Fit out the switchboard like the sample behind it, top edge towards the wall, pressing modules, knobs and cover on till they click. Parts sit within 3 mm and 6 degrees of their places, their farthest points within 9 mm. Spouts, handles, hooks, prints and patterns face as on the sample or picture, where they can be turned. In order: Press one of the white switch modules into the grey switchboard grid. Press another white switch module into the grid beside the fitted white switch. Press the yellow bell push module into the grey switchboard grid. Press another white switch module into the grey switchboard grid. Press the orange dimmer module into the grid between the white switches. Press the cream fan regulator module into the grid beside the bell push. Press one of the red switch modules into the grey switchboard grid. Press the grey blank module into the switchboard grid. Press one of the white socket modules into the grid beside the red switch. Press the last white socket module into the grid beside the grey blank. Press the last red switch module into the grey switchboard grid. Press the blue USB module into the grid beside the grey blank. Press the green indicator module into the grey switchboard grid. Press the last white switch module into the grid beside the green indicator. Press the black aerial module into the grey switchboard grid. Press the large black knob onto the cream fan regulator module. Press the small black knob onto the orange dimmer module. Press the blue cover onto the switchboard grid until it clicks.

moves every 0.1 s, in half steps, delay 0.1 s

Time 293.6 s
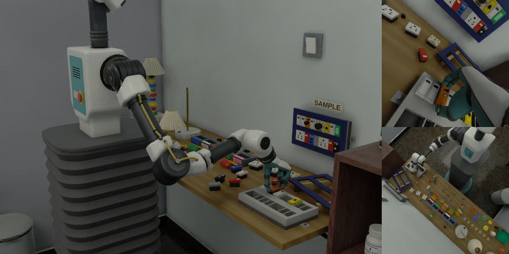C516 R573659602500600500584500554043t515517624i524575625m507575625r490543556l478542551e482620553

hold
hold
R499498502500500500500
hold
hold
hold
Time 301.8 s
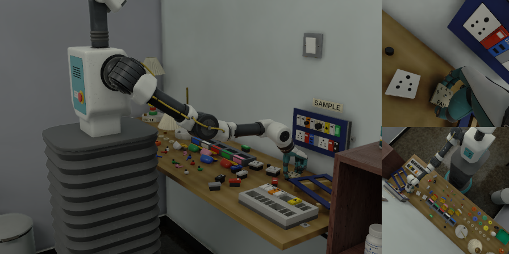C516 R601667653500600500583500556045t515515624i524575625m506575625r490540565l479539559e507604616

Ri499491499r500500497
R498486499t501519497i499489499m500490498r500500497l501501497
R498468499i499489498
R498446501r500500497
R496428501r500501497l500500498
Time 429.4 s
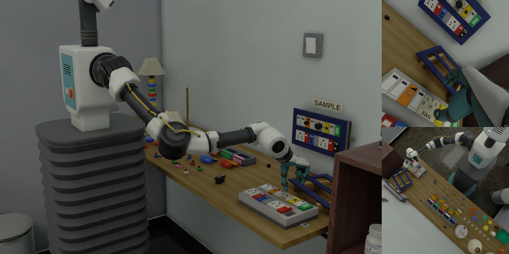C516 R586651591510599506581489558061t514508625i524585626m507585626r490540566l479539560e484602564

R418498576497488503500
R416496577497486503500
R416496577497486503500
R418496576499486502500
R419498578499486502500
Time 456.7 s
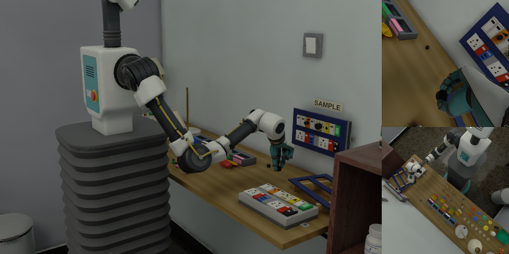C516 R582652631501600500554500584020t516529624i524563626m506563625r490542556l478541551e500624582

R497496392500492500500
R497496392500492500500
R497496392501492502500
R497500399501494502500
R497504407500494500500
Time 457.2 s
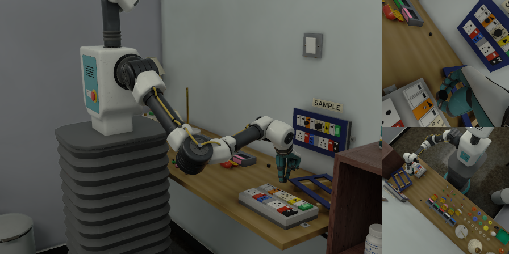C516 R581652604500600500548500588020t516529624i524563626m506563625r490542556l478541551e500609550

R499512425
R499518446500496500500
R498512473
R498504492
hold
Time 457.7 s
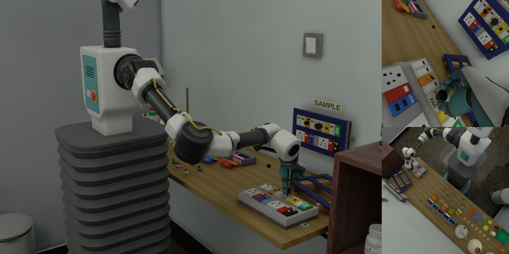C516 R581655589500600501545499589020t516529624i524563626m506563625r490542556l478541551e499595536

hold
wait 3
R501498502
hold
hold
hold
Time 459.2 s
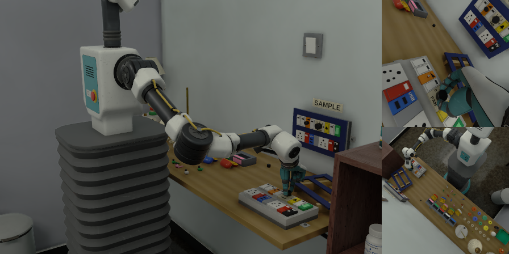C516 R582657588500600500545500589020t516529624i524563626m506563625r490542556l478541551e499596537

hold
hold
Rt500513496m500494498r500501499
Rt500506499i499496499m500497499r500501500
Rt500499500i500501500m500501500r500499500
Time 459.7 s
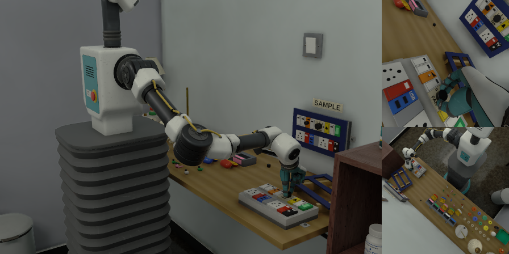C516 R582658588500600500545500589020t515528624i524563626m506564625r490542556l478541551e499597538

Rt500498500i500503500m500502500r500499500
Rt501496500i500505500m500504500
Rt500493500i500509500m500508500r500499502l500499501
Rt500494500i500507500r500499506l500499503
Rt500497500i500504500l501497504
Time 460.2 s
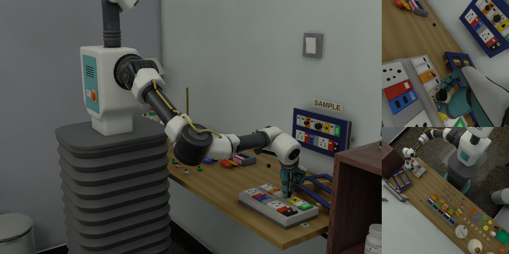C516 R582658588500600500545500589033t515523624i524571626m506570625r490541557l478541551e499597538

Rl501499505
Rr500500502
Rr500500502l500500503
R499488502r500500502
R499472502r500500502l500500502
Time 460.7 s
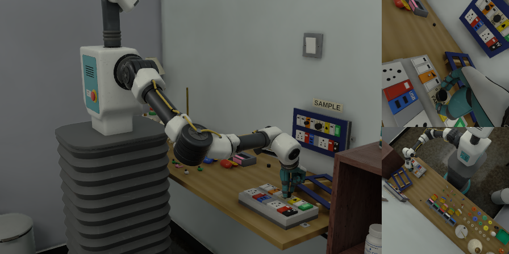C516 R582658588500600500545500589037t515521624i524573626m506573626r490540563l479539557e499597538

R506470513r500500502
R515482529r500500502l501500502
R519496536
R515498531
R510500518
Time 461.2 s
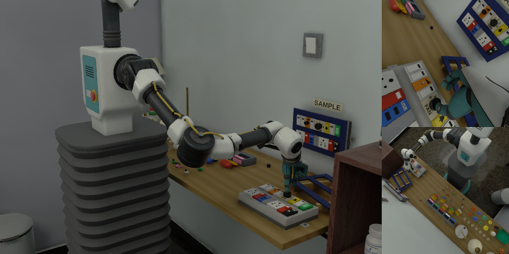C516 R585654593500600500545500589037t515521624i524573626m506573626r490540566l479539560e501600541

R502504508
R499512502
R496518501
R496524501t499500500
R496534501
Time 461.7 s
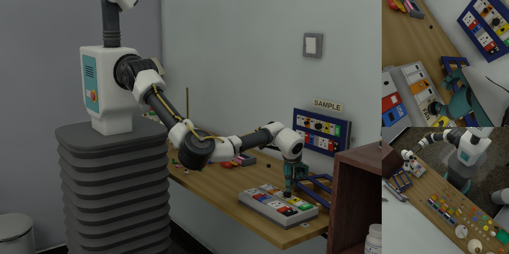C516 R586655595501600500545500589037t515521624i524573626m506573626r490540566l479539560e501604546

R498538501501500502500
Rt500500501
R498536501
hold
hold
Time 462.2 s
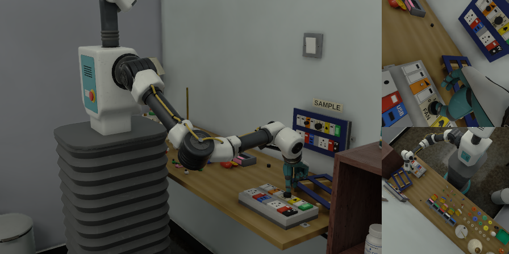C516 R586656595500600498545502589037t516521624i524573626m506573626r490540566l479539560e502605548

R496514499t499503501i500496500m500496500
R495492504
R497480526t500503501
R498470555t501506499i500496499m500496499r500500499l500500499
R493474590t500501500i500500499m500500499r500499500
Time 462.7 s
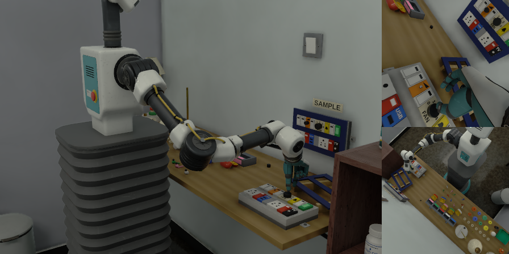C516 R586654597499600499545501589030t515524625i524569626m506569625r490540566l479539560e502604547

R494482612i500501500m500501500r500499500
R495492623499502498500r500500501
R497496624l500500501
R497498624
R497496622
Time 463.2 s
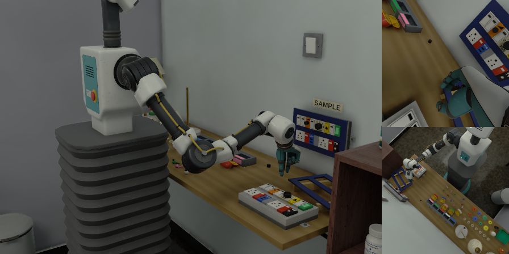C516 R585652626500600500546500589030t515525625i524570625m506569625r490540567l479539559e503618571

R494496621500500500500
R492496621r500500499
R494496621500502500500
R495496623
R495496623
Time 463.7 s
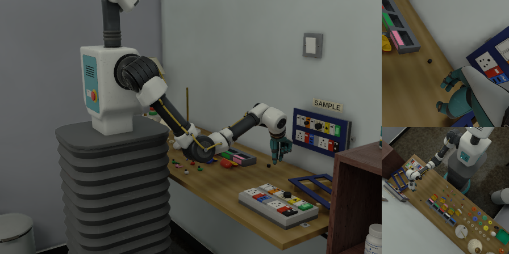C516 R584652656499600500547501588030t515524625i524570625m506569625r490540566l479539560e503622604

R494498621
R494502614
R495508604
R495524583501502498500
R494536558
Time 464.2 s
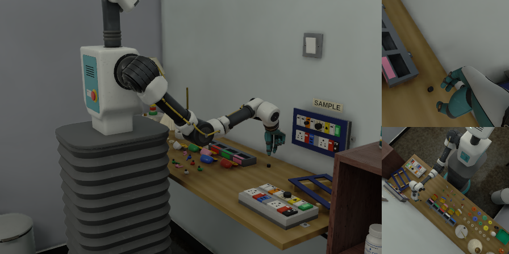C516 R584653685499600500547501588030t515524625i524570625m506569625r490540566l479539560e503614629

R495538531
R497524511
R498512501
R498502499
hold
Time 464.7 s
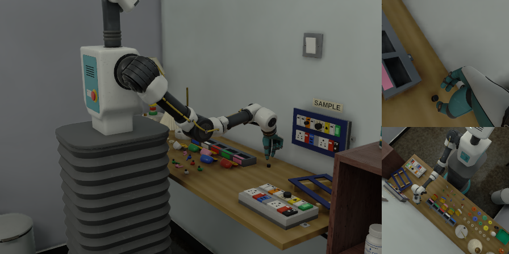C516 R584661691500600500548500588030t515524625i524570625m506569625r490540566l479539560e503611634

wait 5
R498496499
hold
hold
hold
R496518501
R497538503
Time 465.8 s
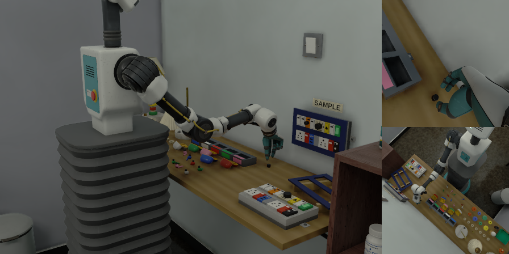C516 R584661691500600500548500588030t515524625i524570625m506569625r490540566l479539560e503612633

R496542501
R498528501
R498518501
R498510501
R498502501
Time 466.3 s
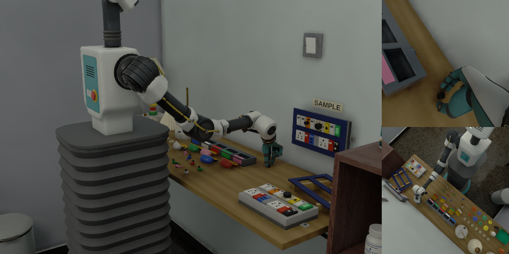C516 R583669691500600500548500588030t515524625i524570625m506569625r490540566l479539560e503611633

hold
hold
Rt500506500i500495500m500495500
hold
Ri500495500m500495500
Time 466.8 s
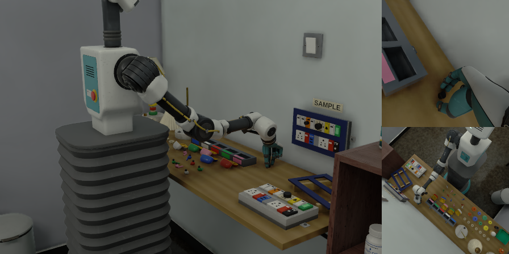C516 R584670691500600500548500588025t515527625i524567626m506567625r490540566l479539560e504611633

Rt500505500i500495500m500495500
Rt500504500i500495500m500495500
Rt500505500i500494500m500495500
Rt500505500i500494500m500495500
Rt500500499i500494500m500499500
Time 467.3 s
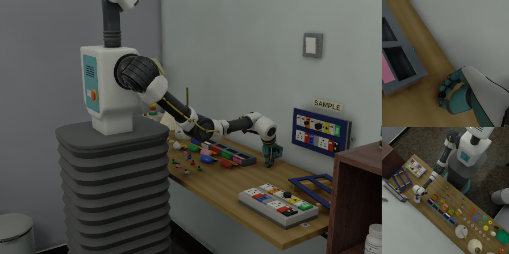C516 R584670691500600500548500588012t515533625i524560626m506560626r490540566l479539560e504611633

Rt500504499i499498499m500498499l500500499
Rt501509497i499498498m500497498r500500498l500501498
Rt501513496i499498498m500496498r500500497l501500497
Rt501510497r500500497l501501497
R496486501i499495499r500500497
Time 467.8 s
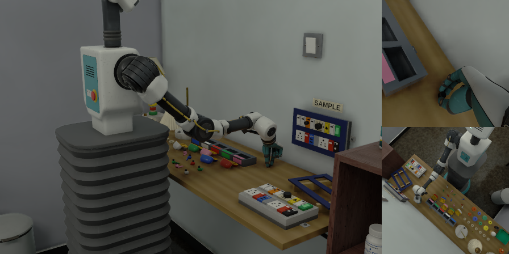C516 R584670691500600500548500588009t515535624i524559625m506559625r490540564l479539558e504611633

R496466501r500500497l501500498
R498442501m500495498r500500497l500500498
R498422501r500500497l500500498
R497422488l500500498
R492438467t500509498i499494498m499495498r500501497l500501498
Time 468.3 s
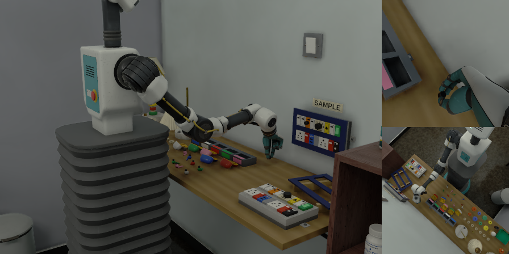C516 R584658691500600500548499588009t515535624i524559626m507559625r490540560l479540554e503612633

R489464436t501510497l500501498
R488480410t501511497m499494498l500501498
R487490391r500501499
R485494386498498501500l500501499
R485496387r499501499
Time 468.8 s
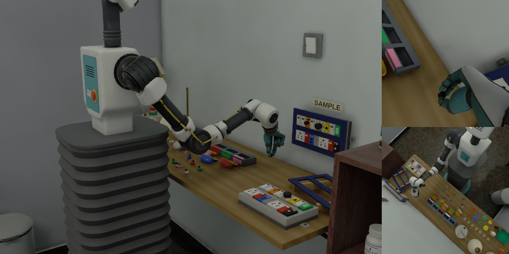C516 R581652671501600500548500588009t515535624i524559626m506559625r490541557l478541552e500620621

R486498389
R486498389501498502500
R485498387i498494498r500501499
R485496387
R485496387
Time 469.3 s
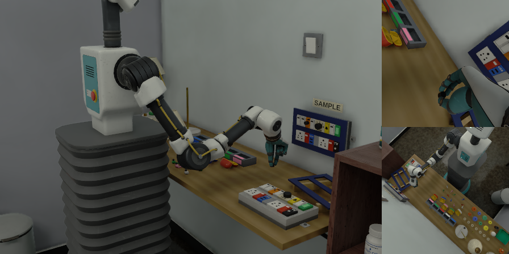C516 R578652642500600500546500589009t515535624i524559626m506559625r490542556l478542551e499626593

R485496386
R484498388
R485498392
R487500400
R489506414500498500500
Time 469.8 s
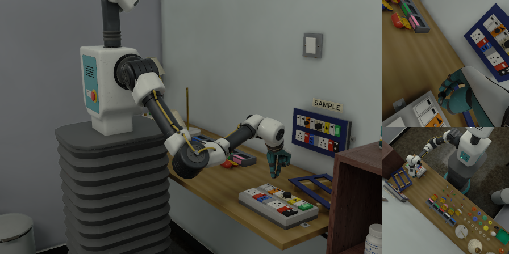C516 R575652613500600500546500589009t515535624i523559626m506559625r490543556l478542551e497615555

R491516434
R494518460
R497510484
R499500498
hold
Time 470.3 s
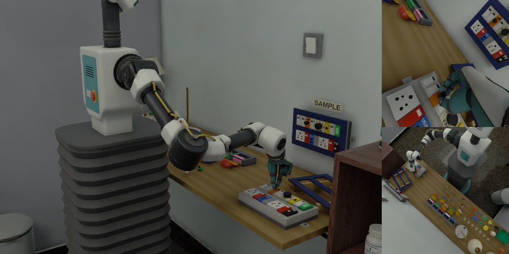C516 R573655601500600500545500589009t515535624i523559626m506559625r490543556l478542551e495601538

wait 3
R499498502
hold
R499498504
Rt500511497
R499498502
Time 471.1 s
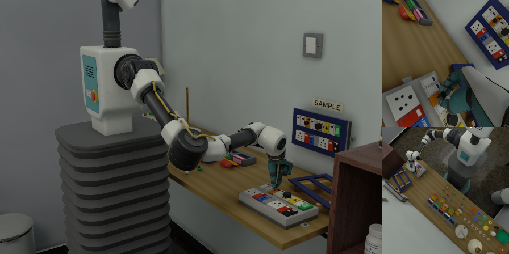C516 R573655601500600500545500589009t515535624i523559626m506559625r490543556l478542551e495601538

hold
hold
R498500501
R498502501
R498506501
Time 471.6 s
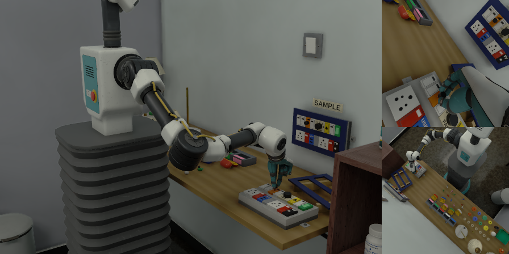C516 R573656601500600500545500589009t515535625i523559626m506559625r490543556l478542551e495601539

R499508502
R497508503
hold
R498500501
hold
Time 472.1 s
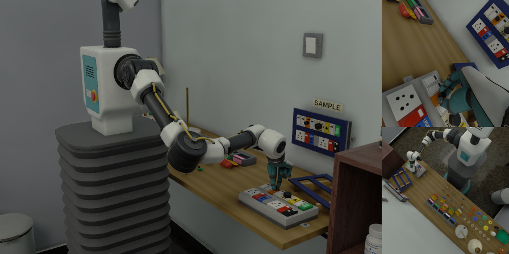C516 R573658601500600500545500589009t514535625i523559626m506559625r490543556l478542551e495603539

hold
Rm500495498
Rt500505499i500497499m500498499
Rt500499500i500501500m500501500
Rt500498500i500503500m500502500
Rt500496500i500505500m500504500
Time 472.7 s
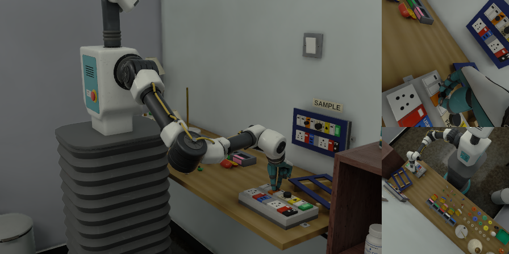C516 R573658601500600500545500589010t514534625i524559626m506559626r490543556l478542551e495603539

Rt500492500i500508500m500508500r500499502l500499502
Rm500508500r500499503l501498503
Rt501496500i500504500m500504500r500498507l501498506
Rr500499506l500499503
Rr500499504
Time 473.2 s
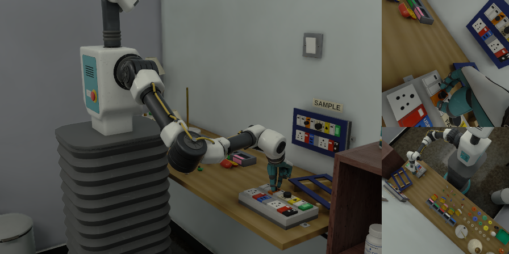C516 R573658601500600500545500589027t514526625i524568626m506568626r490541559l479540554e494603539

Rr500500502l500500502
R499488502m501500500r500500502
R499474502r500500502
R505472511r500500502l500500502
R514484525
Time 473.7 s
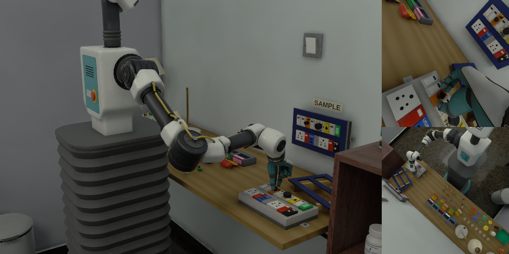C516 R573656601500600500545500589026t515526625i524568626m506567626r490540565l478539558e495601538

R517494530l501500501
R514498527
R509500516
R502506508
R498512501i500499500
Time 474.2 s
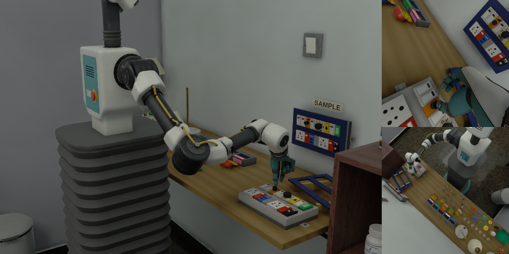C516 R577654606500600500545500589026t515526625i524568626m507567626r490540566l479539559e497608546

R498518501
R498524501
R498536501t499500500
R498538501
hold
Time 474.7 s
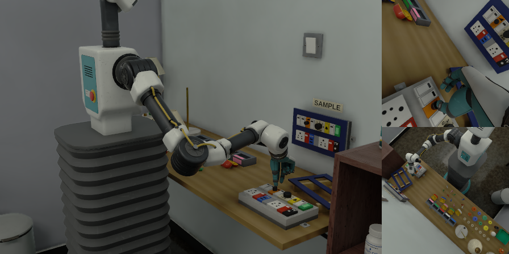C516 R577656607501600499545500589026t515527624i524567626m507567626r490540566l479540559e497610549

R498536499
hold
hold
R498514501t499494501i500505500m500505500
R502492501504502501500t499493501
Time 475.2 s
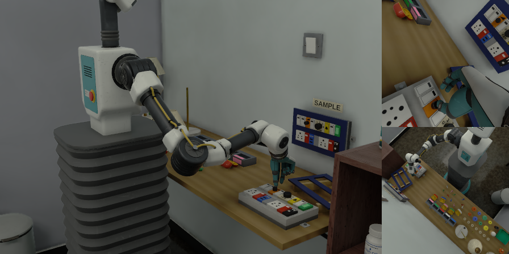C516 R577656606500600498545502589025t515527624i524567626m507568626r490540566l479540559e497611550

R523478506504512499500t499491502
R545470510503524497500t499493501
R576474517501540498500t500499500
R600484520499552498500t501502500
R614492525499560498500
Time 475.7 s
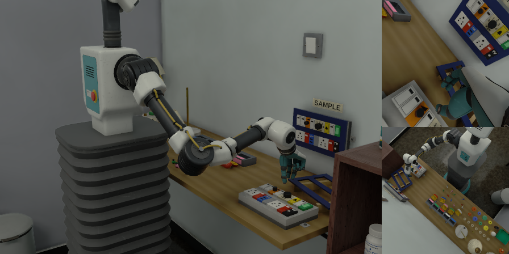C516 R588652608500600500563500578038t514519625i524572626m507572626r490540566l479539559e501612555

R616496524499560498500t501502500
R611502523499556498500
R600506520498552499500
R578516517498542499500
R553524511499530498500
